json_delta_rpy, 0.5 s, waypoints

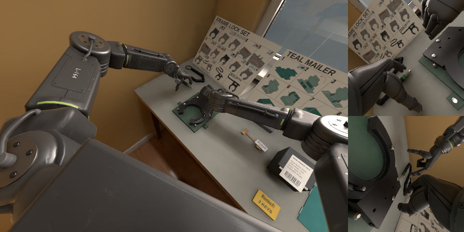R 605 44 852, 61 -21 -77, 39 92 6, 12, tips 12 22 104, 12 56 106, 6 37 62, -8 33 55, -17 33 50. L 634 196 842, 0 0 -100, -85 53 0, 81, tips 13 11 103, 20 -89 104, 6 -90 105, -9 -33 55, -18 -33 50. Base. Camera 119 29 1368, 49 22 -84, 40 -91 0

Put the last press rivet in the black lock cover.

{"right": {"position": {"x": 0.1, "y": 0.1, "z": 19.3}, "rotation": {"roll": 0.0, "pitch": 0.1, "yaw": 0.0}, "grip": 0.15, "thumb": {"thumb_x": -0.3, "thumb_y": -0.2, "thumb_z": -0.2}, "index": {"index_x": -0.1, "index_y": -0.1, "index_z": 0.0}, "middle": {"middle_x": 0.0, "middle_y": 0.1, "middle_z": 0.2}, "ring": {"ring_x": -0.1, "ring_y": 0.0, "ring_z": 0.1}, "little": {"little_x": -0.6, "little_y": 0.0, "little_z": -0.5}}, "left": {"position": {"x": -0.1, "y": 0.0, "z": 0.0}, "thumb": {"thumb_x": -0.9, "thumb_y": 0.2, "thumb_z": -0.1}, "index": {"index_x": 0.0, "index_y": -0.2, "index_z": -0.1}, "middle": {"middle_x": 0.0, "middle_y": 0.2, "middle_z": -0.8}, "ring": {"ring_x": -0.1, "ring_y": 0.1, "ring_z": 0.0}, "little": {"little_x": 0.3, "little_y": 0.0, "little_z": 0.0}}, "base": {"forward": 0.0, "left": 0.1, "turn_left": 0.0}}
